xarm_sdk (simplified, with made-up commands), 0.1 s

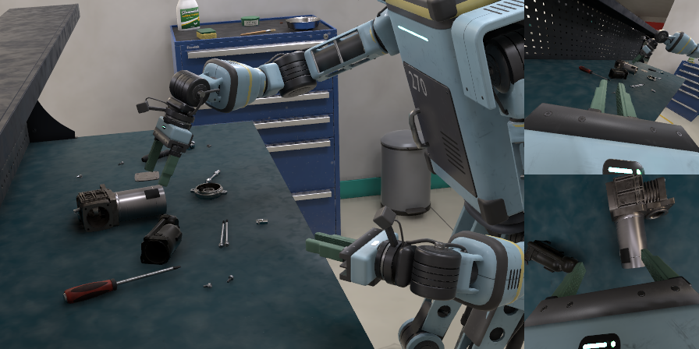R 660 -221 120, 45 11 -89, 26 -96 1, 100. L 402 309 156, 71 -70 1, -70 -71 0, 18. Base. Camera 639 1425 697, -13 -93 -34, -99 15 -5
right.set_servo_cartesian([659.7, -221.4, 120.4, 179.3, -27.4, 15.7])
right.set_gripper_position(773)
left.set_servo_cartesian([402.1, 309.5, 156.0, -27.8, -89.7, 163.5])
left.set_gripper_position(139)
base.move(0.0, 0.0, 0.0)

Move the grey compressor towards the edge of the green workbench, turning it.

right.set_servo_cartesian([702.9, -236.8, 115.3, 178.7, -27.9, 14.0])
left.set_servo_cartesian([402.1, 309.6, 156.0, -33.6, -89.6, 169.2])
base.move(-0.1, 0.0, 0.0)
